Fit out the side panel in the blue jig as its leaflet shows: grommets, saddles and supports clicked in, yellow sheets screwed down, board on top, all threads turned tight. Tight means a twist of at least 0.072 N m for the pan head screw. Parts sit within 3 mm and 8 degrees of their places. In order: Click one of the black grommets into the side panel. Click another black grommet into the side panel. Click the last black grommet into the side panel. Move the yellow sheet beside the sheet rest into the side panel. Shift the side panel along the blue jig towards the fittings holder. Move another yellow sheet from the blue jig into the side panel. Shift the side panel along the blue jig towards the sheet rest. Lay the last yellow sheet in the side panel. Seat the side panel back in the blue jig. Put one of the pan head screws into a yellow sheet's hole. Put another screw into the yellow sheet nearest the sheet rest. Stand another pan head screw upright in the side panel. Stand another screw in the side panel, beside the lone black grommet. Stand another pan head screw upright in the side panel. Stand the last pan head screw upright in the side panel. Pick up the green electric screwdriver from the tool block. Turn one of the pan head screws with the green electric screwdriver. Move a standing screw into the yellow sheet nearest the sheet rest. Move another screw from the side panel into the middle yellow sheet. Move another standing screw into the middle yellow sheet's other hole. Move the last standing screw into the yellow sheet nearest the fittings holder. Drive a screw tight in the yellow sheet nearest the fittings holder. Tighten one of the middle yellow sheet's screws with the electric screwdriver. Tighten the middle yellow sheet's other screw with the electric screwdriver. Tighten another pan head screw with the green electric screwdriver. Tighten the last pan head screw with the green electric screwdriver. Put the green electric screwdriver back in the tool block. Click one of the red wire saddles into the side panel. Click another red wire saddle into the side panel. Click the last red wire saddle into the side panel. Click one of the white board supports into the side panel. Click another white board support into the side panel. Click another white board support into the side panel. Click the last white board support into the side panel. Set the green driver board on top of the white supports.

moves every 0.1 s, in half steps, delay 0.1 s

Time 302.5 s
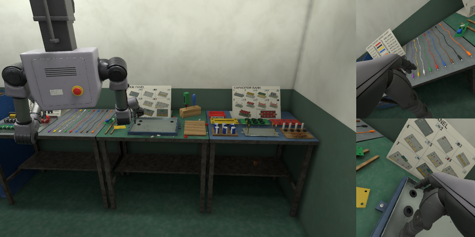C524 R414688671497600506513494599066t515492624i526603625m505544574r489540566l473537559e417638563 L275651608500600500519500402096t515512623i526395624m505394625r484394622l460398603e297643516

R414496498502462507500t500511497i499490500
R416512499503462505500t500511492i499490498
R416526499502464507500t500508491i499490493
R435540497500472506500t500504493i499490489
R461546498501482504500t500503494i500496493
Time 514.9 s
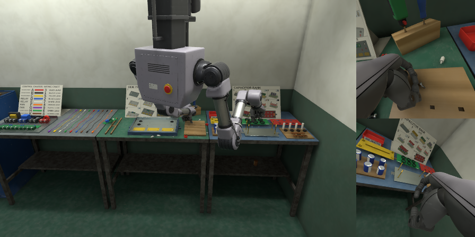C524 R621651572500600500556500583011t515528608i522565609m505543574r489540566l473538559e565643496 L528703682536593502533490406000t516461607i521448608m505456568r488459560l473462555e481634588

Lt499496501i500502501
L500498500t499503501i500495501
L497490497t500507500i501491500
L495482495t500509500i501490500
L495480495
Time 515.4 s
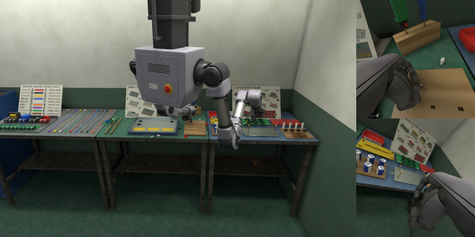C524 R621651572500600500556500583011t515528608i522565609m505543574r489540566l473538559e565643496 L528702682536593503533490406000t515463609i522444609m505456574r489460566l473463559e481635587

L495480495
L495480495
L495482495
hold
hold
